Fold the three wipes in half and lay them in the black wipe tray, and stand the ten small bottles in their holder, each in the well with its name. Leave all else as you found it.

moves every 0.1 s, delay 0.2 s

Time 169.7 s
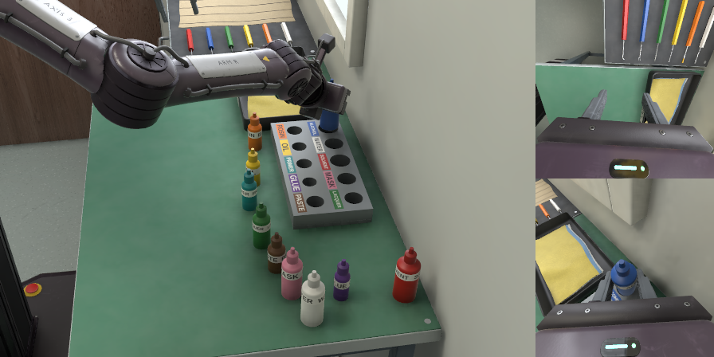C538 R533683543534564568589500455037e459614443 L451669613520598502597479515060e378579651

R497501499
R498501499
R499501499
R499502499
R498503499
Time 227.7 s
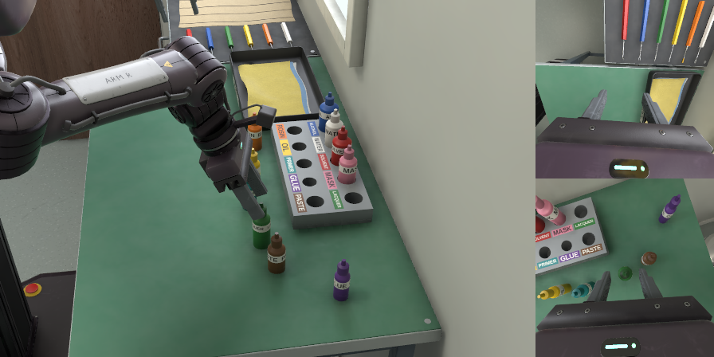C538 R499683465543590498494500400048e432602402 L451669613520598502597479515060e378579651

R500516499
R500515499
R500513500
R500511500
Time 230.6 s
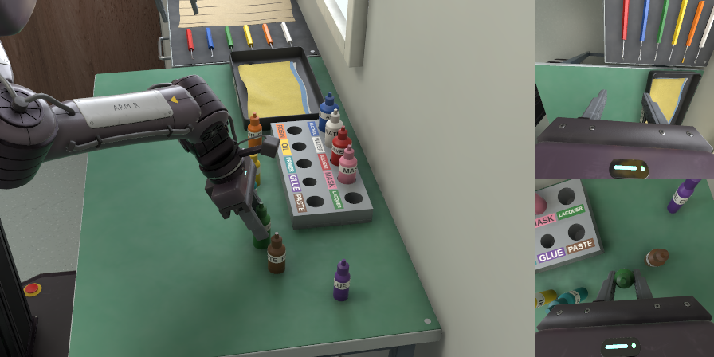C538 R501695465542591497494500400029e432607405 L451669613520598502597479515060e378579651

R500483500e504493499
R500481500
R500481500
R504481502500497500500
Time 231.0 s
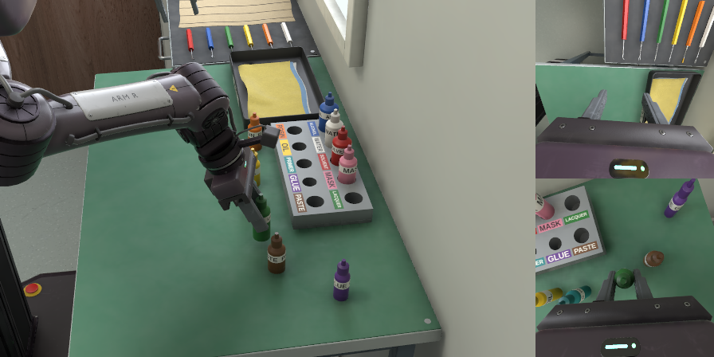C538 R501689465542591498494500400029e432604404 L451669613520598502597479515060e378579651

R510482505500493500500
R514485508500490500500
R517489510500488500500
R520493510500486499500
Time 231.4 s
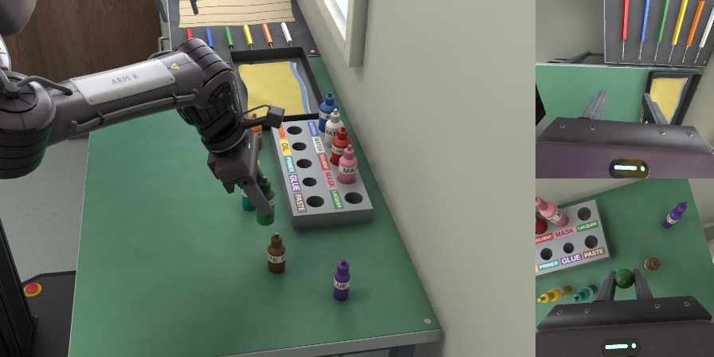C538 R504681466542591501501500400029e434602404 L451669613520598502597479515060e378579651

R521496511500485499500
R521497510500485500500
R522498510500484500500
R522499510500484499500
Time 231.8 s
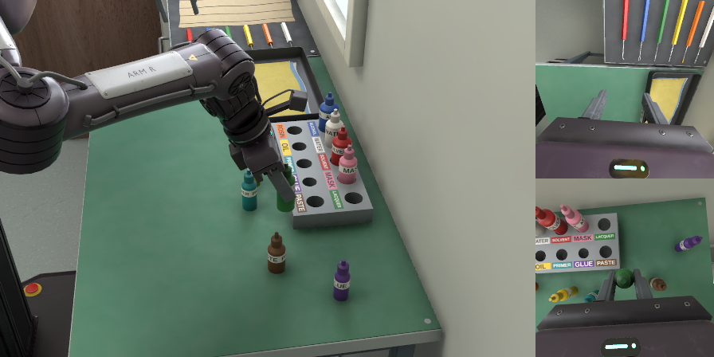C538 R512679470542590508520500402029e437603406 L451669613520598502597479515060e378579651

R521500509500485499500
R519500508500486500500
R518501508500487500500
R519500509501488500500
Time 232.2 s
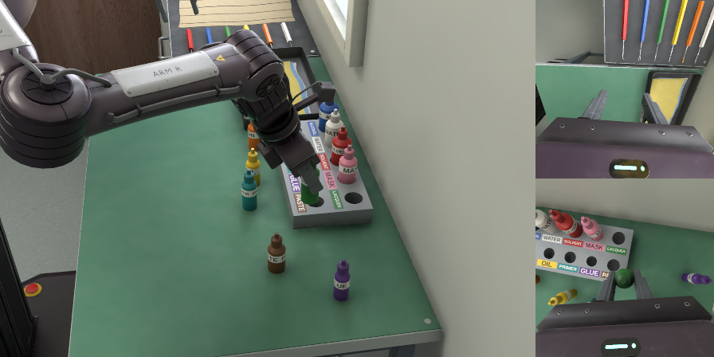C538 R523679476538590519545500411029e443604412 L451669613520598502597479515060e378579651

R519500509501488500500e517498516
R518501509500490499500
R517502509500492499500
R514504509500494500500
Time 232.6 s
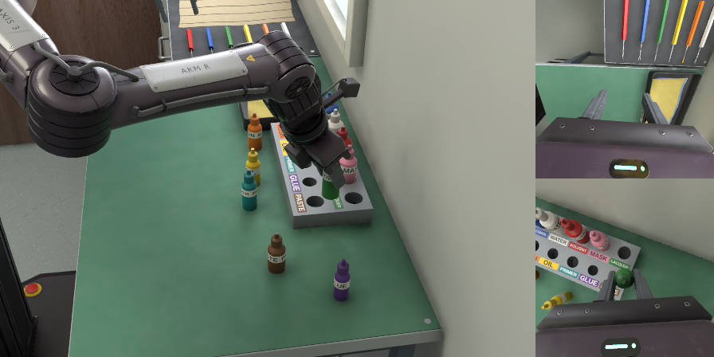C538 R532680480534590526561501421029e450604418 L451669613520598502597479515060e378579651

R511506508500496500500
R508507508
R506507506500498499500
R504507505
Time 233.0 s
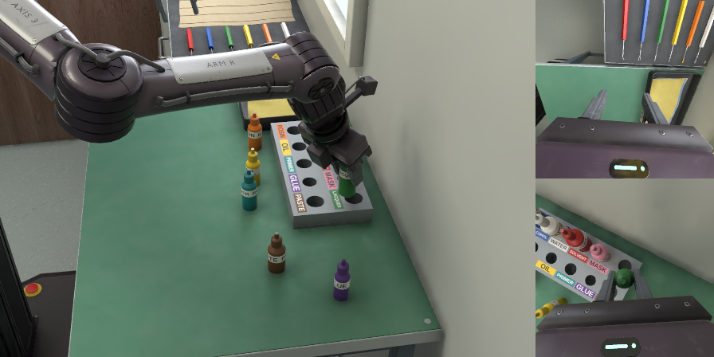C538 R537682484531590529567501426029e454605424 L451669613520598502597479515060e378579651

R503506503
R502505503
R501503501
hold
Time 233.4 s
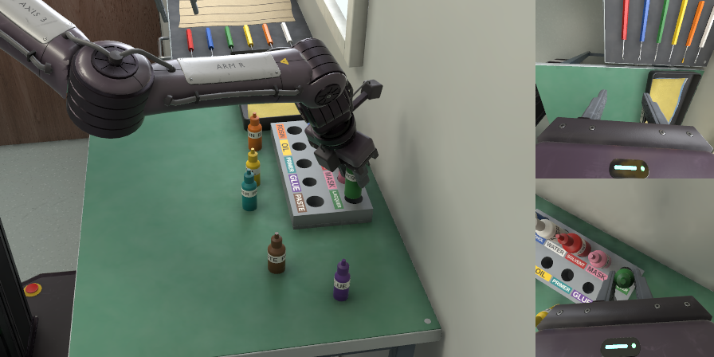C538 R540685486531590530569500427029e456606428 L451669613520598502597479515060e378579651

R499499500
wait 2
R499500500
R499501500500499500500
R499502500
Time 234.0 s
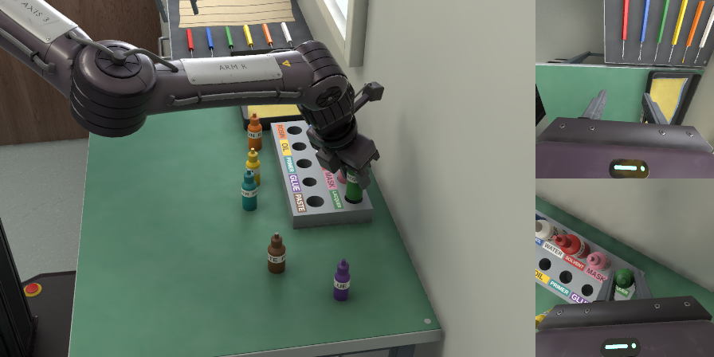C538 R541686487531590530568500427029e456607429 L451669613520598502597479515060e378579651

R499501500500500500500
R499502499
R499503499
R499504499
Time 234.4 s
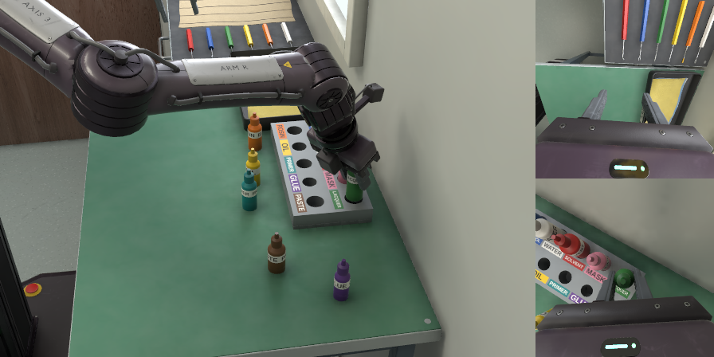C538 R541687487531590530569500428029e456607429 L451669613520598502597479515060e378579651

R499504500
R498504500
R498505499
R499505499
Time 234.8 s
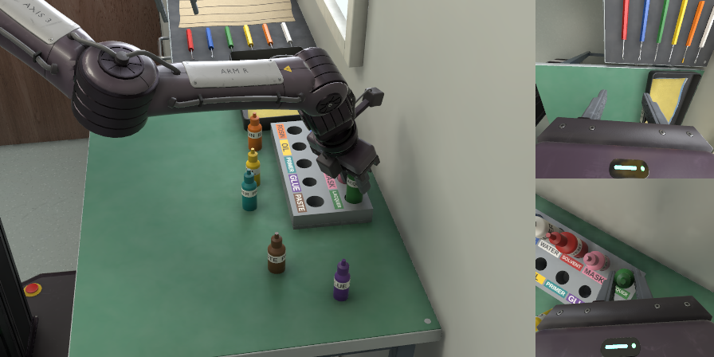C538 R541689487531590530569500428029e456608430 L451669613520598502597479515060e378579651

R499505500
R499504500
R499504499
R499504499
